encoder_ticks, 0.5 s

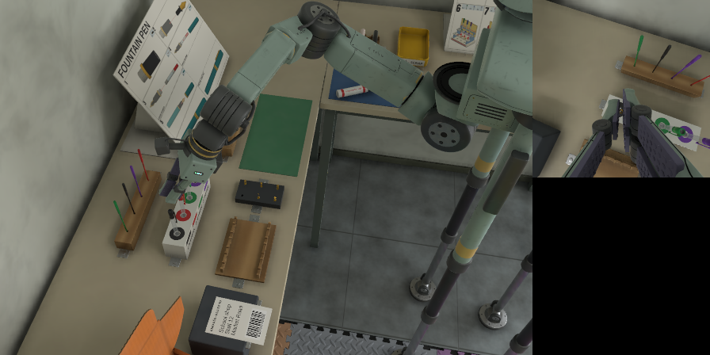R joints 8 110 -80 94 -94 82 57, 707 402 969, 42 26 -87, 52 -85 0, 3. Torso joints 571. Camera 273 958 1865, 24 -58 -78, -93 -38 0
2144,3303,1139,3115,982,2981,2702,3,571

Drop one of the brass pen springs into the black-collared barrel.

2128,3295,1122,3104,965,2966,2705,0,571
